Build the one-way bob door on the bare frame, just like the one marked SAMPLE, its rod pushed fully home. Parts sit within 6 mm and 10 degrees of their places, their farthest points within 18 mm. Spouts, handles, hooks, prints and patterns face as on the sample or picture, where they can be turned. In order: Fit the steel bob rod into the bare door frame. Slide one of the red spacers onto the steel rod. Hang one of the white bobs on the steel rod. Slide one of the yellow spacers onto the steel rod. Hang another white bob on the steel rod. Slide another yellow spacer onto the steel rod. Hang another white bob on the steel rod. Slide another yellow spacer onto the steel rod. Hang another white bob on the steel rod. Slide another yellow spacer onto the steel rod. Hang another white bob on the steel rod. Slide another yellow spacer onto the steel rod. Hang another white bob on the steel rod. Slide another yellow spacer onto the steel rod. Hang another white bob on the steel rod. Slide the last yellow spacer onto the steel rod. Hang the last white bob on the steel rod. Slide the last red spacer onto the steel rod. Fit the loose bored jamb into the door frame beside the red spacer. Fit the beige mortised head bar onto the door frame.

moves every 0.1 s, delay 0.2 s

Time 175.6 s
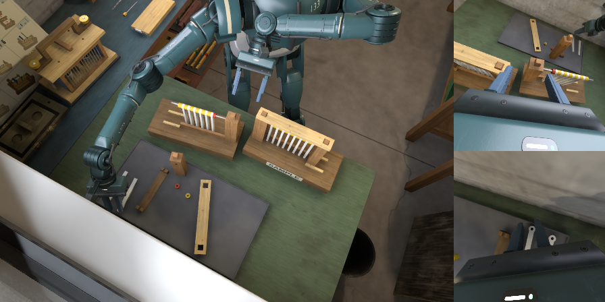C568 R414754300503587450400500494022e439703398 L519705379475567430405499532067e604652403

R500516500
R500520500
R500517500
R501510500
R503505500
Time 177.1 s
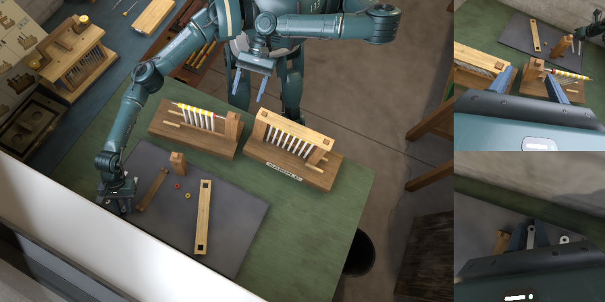C568 R418763301503587450400500494022e439707399 L519705379475567430405499532067e604652403

hold
hold
hold
R501495500
R501488501499499499500
R502479504497498498500
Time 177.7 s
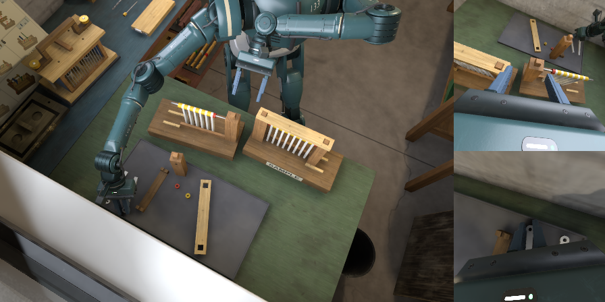C568 R418763301503587450400500494015e439707399 L519705379475567430405499532067e604652403

R503472506494496497500
R506467509491493495500
R508465512488491493500
R509464514487490492500
R509464514487489492500
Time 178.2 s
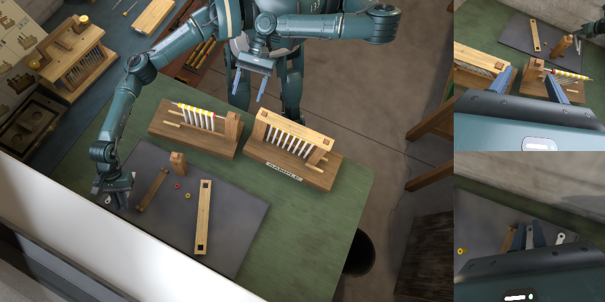C568 R420751303510582443401504488015e433703407 L519705379475567430405499532067e604652403

R510464514487489492500
R510464515487489492500
R511464515486489492500
R511464515486489492500
R510464516487489492500
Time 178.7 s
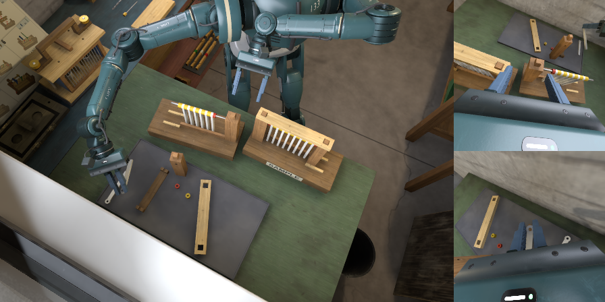C568 R424732311533563430406513468015e424692423 L519705379475567430405499532067e604652403

R509465517487490492500
R509471520486490491500
R510478523486489491500
R511487527486489492500
R512495531486489492500
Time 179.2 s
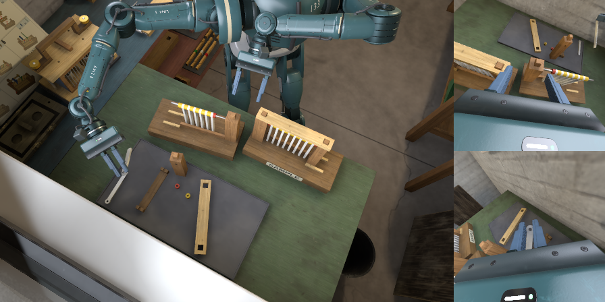C568 R429714320554538425417515447015e422677432 L519705379475567430405499532067e604652403

R512500534486489492500
R512503536487490492500
R512504536487490492500
R512503536486489492500
R512503536486489492500
